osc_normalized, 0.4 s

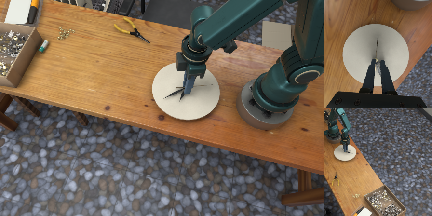R 226 18 762, 0 -1 -100, -36 93 -1, 13. Camera 229 371 1293, 8 -45 -89, -97 -25 4

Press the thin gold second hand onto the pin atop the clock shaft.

[0.001, 0.001, 0.092, 0.000, 0.000, 0.000, 0.68]
